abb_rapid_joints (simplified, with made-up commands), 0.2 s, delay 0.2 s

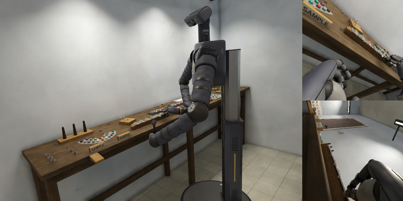R joints 29 47 -114 102 -82 -92 90, 374 -206 48, 89 -25 -38, 45 59 67, 0, tips 15 39 125, 17 49 125, 6 44 68, -10 42 60, -22 40 55. L joints 15 45 -56 76 139 -51 -27, 357 121 12, -53 -81 -24, -85 49 22, 28, tips 16 -17 107, 17 -77 108, 6 -44 74, -10 -40 66, -21 -39 60. Torso joints 838. Base. Camera 228 1330 521, 14 -97 -22, -99 -13 -9
T_ROB_R: MoveAbsJ [28.7,47.1,-113.7,101.9,-82.0,-92.4,90.1], v10, fine, tool0;
T_ROB_R: g_MoveTo 0.0;
T_ROB_R: Set_thumb [14.9,38.7,125.3];
T_ROB_R: Set_index [17.1,48.8,124.7];
T_ROB_R: Set_middle [6.5,43.9,67.8];
T_ROB_R: Set_ring [-9.7,41.6,60.4];
T_ROB_R: Set_little [-21.5,40.3,54.8];
T_ROB_L: MoveAbsJ [15.3,44.6,-55.8,76.4,139.0,-51.1,-27.3], v10, fine, tool0;
T_ROB_L: g_MoveTo 28.3;
T_ROB_L: Set_thumb [16.1,-16.8,106.6];
T_ROB_L: Set_index [16.6,-76.7,108.1];
T_ROB_L: Set_middle [6.3,-43.5,74.0];
T_ROB_L: Set_ring [-9.9,-40.4,66.0];
T_ROB_L: Set_little [-21.2,-38.9,59.8];
Set_torso [838.0];
Set_base [0.0,0.0,0.0];

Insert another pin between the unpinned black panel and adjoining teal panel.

T_ROB_R: MoveAbsJ [32.7,50.9,-107.3,117.7,-67.0,-89.7,93.1], v400, fine, tool0;
T_ROB_R: g_MoveTo 8.4;
T_ROB_R: Set_thumb [14.9,30.7,124.3];
T_ROB_R: Set_index [15.0,64.2,125.2];
T_ROB_R: Set_middle [6.5,43.9,73.8];
T_ROB_R: Set_ring [-9.7,40.2,65.2];
T_ROB_R: Set_little [-21.7,40.0,57.5];
T_ROB_L: MoveAbsJ [15.4,44.3,-55.8,75.9,139.0,-51.3,-27.4], v10, fine, tool0;
T_ROB_L: g_MoveTo 28.2;
T_ROB_L: Set_thumb [16.0,-16.5,106.5];
T_ROB_L: Set_index [16.6,-76.8,108.1];
T_ROB_L: Set_middle [6.3,-44.0,74.3];
T_ROB_L: Set_little [-20.9,-38.9,60.0];
Set_torso [839.2];
Set_base [-0.2,0.0,0.0];
